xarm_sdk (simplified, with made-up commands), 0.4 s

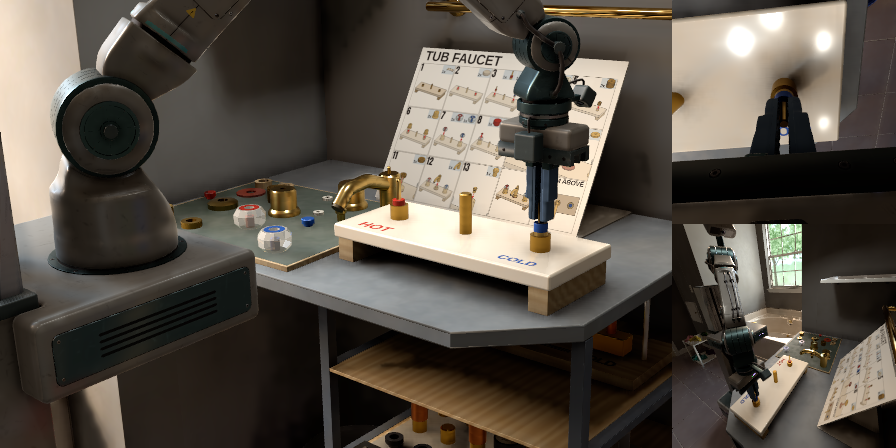R 532 -300 116, 0 0 -100, -2 -100 0, 7. Base. Camera -558 -961 496, 69 66 -30, 68 -73 -4
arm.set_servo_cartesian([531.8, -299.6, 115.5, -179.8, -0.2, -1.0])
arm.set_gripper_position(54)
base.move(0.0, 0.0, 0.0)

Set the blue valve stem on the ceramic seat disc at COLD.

arm.set_servo_cartesian([530.9, -299.4, 110.5, -179.8, -0.2, -1.0])
arm.set_gripper_position(0)
